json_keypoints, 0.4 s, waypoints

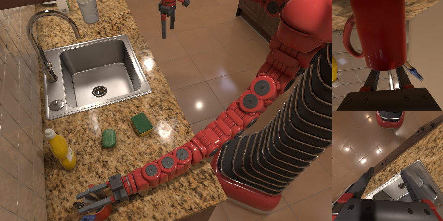R 632 4 1128, 0 0 -100, 0 100 0, 80. L 559 814 1031, 67 74 1, -74 67 4, 36. Camera 226 909 1784, 26 -56 -79, -91 -42 0
{"right": {"points": [632.7, 4.4, 1248.5, 632.4, -45.8, 1128.5, 632.3, 54.2, 1128.4]}, "left": {"points": [478.9, 724.7, 1030.0, 538.9, 832.3, 1032.0, 580.0, 795.1, 1029.9]}}

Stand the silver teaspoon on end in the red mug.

{"right": {"points": [632.1, 4.0, 1248.6, 631.9, -46.1, 1128.6, 631.8, 53.9, 1128.6]}, "left": {"points": [414.4, 648.2, 1062.7, 474.3, 755.7, 1058.7, 515.4, 718.4, 1056.7]}}
